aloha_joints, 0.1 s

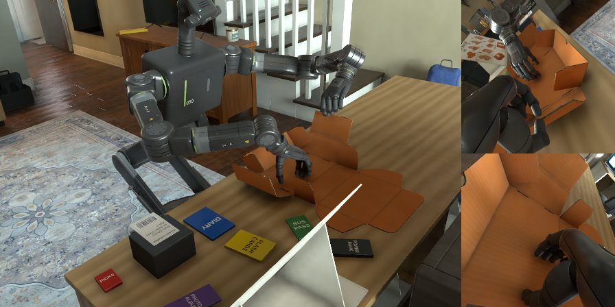R joints 93 30 -78 77 100 -63 -37, 601 -60 17, 1 0 -100, 21 98 0, 56, tips 15 11 124, 21 81 125, 4 84 125, -12 86 122, -28 87 109. L joints 88 46 -53 81 110 -85 -56, 571 207 116, 7 -13 -99, -4 99 -13, 1, tips 17 -32 106, 20 -51 108, 6 -45 63, -10 -43 56, -22 -42 51. Torso joints 141. Base. Camera 1282 -979 728, -63 61 -48, 72 69 -6
[1.528, 0.806, -0.931, 1.405, 1.915, -1.476, -0.970, 0.02, 0.017, -0.032, 0.106, 0.020, -0.051, 0.108, 0.006, -0.045, 0.063, -0.010, -0.043, 0.056, -0.022, -0.042, 0.051, 1.624, 0.517, -1.362, 1.336, 1.752, -1.105, -0.642, 0.59, 0.015, 0.011, 0.124, 0.021, 0.081, 0.125, 0.004, 0.084, 0.125, -0.012, 0.086, 0.122, -0.028, 0.087, 0.109, 0.141, 0.000, 0.000, 0.000]

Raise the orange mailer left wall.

[1.570, 0.794, -0.889, 1.312, 2.001, -1.565, -0.970, 0.15, 0.016, -0.023, 0.106, 0.017, -0.066, 0.108, 0.006, -0.044, 0.068, -0.010, -0.042, 0.058, -0.021, -0.039, 0.054, 1.605, 0.520, -1.367, 1.336, 1.750, -1.093, -0.652, 0.62, 0.015, 0.010, 0.124, 0.021, 0.084, 0.126, 0.004, 0.084, 0.125, -0.013, 0.086, 0.122, -0.027, 0.087, 0.109, 0.140, 0.000, 0.000, 0.000]
